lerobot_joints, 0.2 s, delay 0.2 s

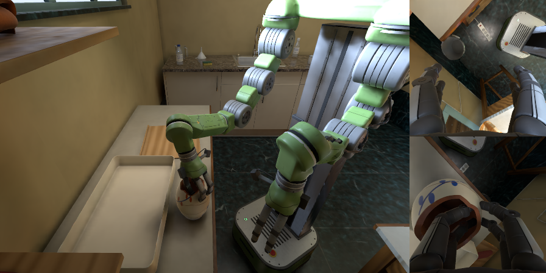R joints -17 36 6 67 147 140 40, 565 40 138, -12 31 -94, -32 88 34, 2, tips 18 -9 146, 18 9 145, -18 9 146, -18 -9 146. L joints 11 -23 88 53 107 163 116, 464 270 216, 0 -1 -100, -94 -33 0, 126, tips 18 74 147, 18 -74 147, -18 -74 147, -18 74 147. Torso joints 765. Base. Camera 773 451 701, -39 -73 -57, -88 48 -1
{"right_j1.pos": -17.1, "right_j2.pos": 35.6, "right_j3.pos": 6.0, "right_j4.pos": 67.0, "right_j5.pos": 147.0, "right_j6.pos": 139.9, "right_j7.pos": 39.7, "right_grip.pos": 2, "right_thumb_x.pos": 18.3, "right_thumb_y.pos": -9.1, "right_thumb_z.pos": 145.9, "right_index_x.pos": 18.4, "right_index_y.pos": 9.3, "right_index_z.pos": 145.5, "right_middle_x.pos": -18.4, "right_middle_y.pos": 9.4, "right_middle_z.pos": 146.0, "right_ring_x.pos": -18.4, "right_ring_y.pos": -9.0, "right_ring_z.pos": 146.0, "left_j1.pos": 10.9, "left_j2.pos": -23.3, "left_j3.pos": 88.2, "left_j4.pos": 52.9, "left_j5.pos": 107.3, "left_j6.pos": 162.7, "left_j7.pos": 115.6, "left_grip.pos": 100, "left_thumb_x.pos": 18.4, "left_thumb_y.pos": 74.0, "left_thumb_z.pos": 146.6, "left_index_x.pos": 18.4, "left_index_y.pos": -74.1, "left_index_z.pos": 146.5, "left_middle_x.pos": -18.4, "left_middle_y.pos": -74.1, "left_middle_z.pos": 146.5, "left_ring_x.pos": -18.4, "left_ring_y.pos": 74.1, "left_ring_z.pos": 146.5, "t1.pos": 765.1, "forward.pos": 0.0, "left.pos": 0.0, "turn_left.pos": 0.0}

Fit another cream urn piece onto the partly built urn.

{"right_j1.pos": -17.1, "right_j2.pos": 35.6, "right_j3.pos": 6.0, "right_j4.pos": 67.0, "right_j5.pos": 146.9, "right_j6.pos": 139.9, "right_j7.pos": 39.8, "right_grip.pos": 16, "right_thumb_x.pos": 18.2, "right_thumb_y.pos": -20.7, "right_thumb_z.pos": 146.4, "right_index_x.pos": 18.4, "right_index_y.pos": 20.7, "right_index_z.pos": 145.9, "right_middle_x.pos": -18.4, "right_middle_y.pos": 20.9, "right_middle_z.pos": 146.3, "right_ring_x.pos": -18.4, "right_ring_y.pos": -21.4, "right_ring_z.pos": 146.5, "left_j1.pos": 10.9, "left_j2.pos": -23.3, "left_j3.pos": 88.2, "left_j4.pos": 52.9, "left_j5.pos": 107.3, "left_j6.pos": 162.7, "left_j7.pos": 115.6, "left_grip.pos": 100, "left_thumb_x.pos": 18.4, "left_thumb_y.pos": 74.0, "left_thumb_z.pos": 146.6, "left_index_x.pos": 18.4, "left_index_y.pos": -74.1, "left_index_z.pos": 146.5, "left_middle_x.pos": -18.4, "left_middle_y.pos": -74.1, "left_middle_z.pos": 146.5, "left_ring_x.pos": -18.4, "left_ring_y.pos": 74.1, "left_ring_z.pos": 146.5, "t1.pos": 765.1, "forward.pos": 0.1, "left.pos": 0.0, "turn_left.pos": 0.0}
